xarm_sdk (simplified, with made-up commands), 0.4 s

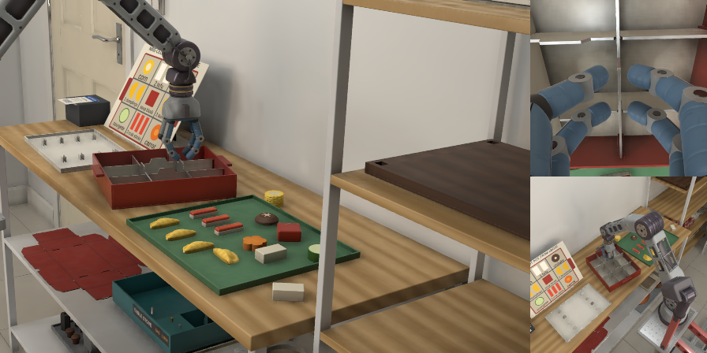R 872 -52 88, 1 1 -100, 97 -23 1, 15, tips 18 -15 146, 18 15 147, -18 15 147, -18 -15 147. Base. Camera -39 -1715 657, 55 78 -31, 82 -57 4
arm.set_servo_cartesian([871.6, -51.9, 87.6, 179.6, -0.5, 76.8])
arm.set_gripper_position(99)
arm.move_thumb(18.4, -15.2, 146.3)
arm.move_index(18.4, 15.5, 146.7)
arm.move_middle(-18.4, 15.4, 146.8)
arm.move_ring(-18.4, -15.3, 146.7)
base.move(0.0, 0.0, 0.0)

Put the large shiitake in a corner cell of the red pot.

arm.set_servo_cartesian([871.4, -51.8, 87.1, 179.6, -0.5, 76.8])
arm.move_thumb(18.4, -15.8, 146.1)
arm.move_index(18.4, 16.2, 146.1)
arm.move_middle(-18.4, 16.1, 146.2)
arm.move_ring(-18.4, -15.2, 146.7)
base.move(0.0, -19.7, 0.0)
